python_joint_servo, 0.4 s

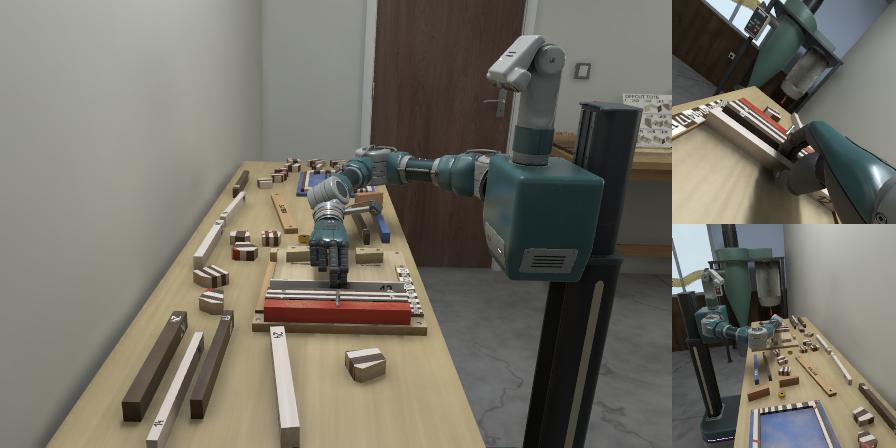R joints 85 41 -89 112 120 -33 -40, 435 102 861, -1 44 -90, -2 90 44, 8, tips 15 37 124, 23 60 125, 6 59 125, -10 43 56, -22 42 51. Torso joints 521. Base. Camera 470 1092 1316, -3 -95 -32, -100 2 3
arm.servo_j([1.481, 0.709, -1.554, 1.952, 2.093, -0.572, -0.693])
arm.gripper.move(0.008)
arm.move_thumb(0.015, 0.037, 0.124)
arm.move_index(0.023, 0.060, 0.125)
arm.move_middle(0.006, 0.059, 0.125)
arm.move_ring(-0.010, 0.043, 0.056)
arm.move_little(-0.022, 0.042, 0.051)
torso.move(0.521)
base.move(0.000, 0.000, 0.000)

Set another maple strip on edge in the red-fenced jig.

arm.servo_j([1.480, 0.713, -1.552, 1.954, 2.093, -0.574, -0.694])
arm.gripper.move(0.007)
arm.move_thumb(0.015, 0.036, 0.124)
arm.move_index(0.023, 0.061, 0.125)
arm.move_middle(0.006, 0.060, 0.125)
